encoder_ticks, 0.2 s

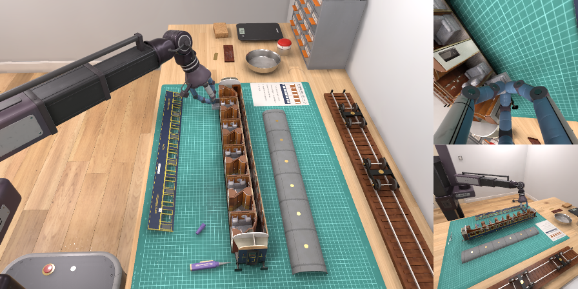R joints 45 137 150 -16 -73 -74, 567 -614 805, 2 -40 -92, 85 48 -19, 2, tips 0 -9 146, 7 3 144, -9 5 146. Torso joints 550. Camera -335 -613 1521, 69 -2 -72, -3 -100 0
2561,137,150,1861,1219,1205,2,0,-9,146,7,3,144,-9,5,146,550

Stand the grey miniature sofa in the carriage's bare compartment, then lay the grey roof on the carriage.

2567,141,154,1876,1208,1196,0,0,-3,143,4,0,142,-4,0,143,550
